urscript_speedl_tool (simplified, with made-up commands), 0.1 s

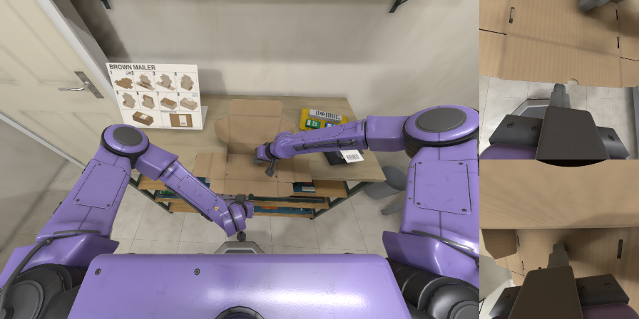R 74 631 399, -42 88 24, 91 41 7, 0. L 24 658 220, 23 81 54, 97 -17 -16, 0. Base. Head 0 57. Camera 1499, 0 84 54, 100 0 0

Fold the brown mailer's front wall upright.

right: speedl(in_tool([0.000, 0.000, 0.000, 0.00, 0.00, 0.00]), a=5)
right: rq_move(254)
left: speedl(in_tool([0.115, 0.011, -0.060, 0.00, 0.00, 0.00]), a=5)
left: rq_move(255)
set_base([0.000, 0.000, 0.00])
set_head([0.00, 0.00])
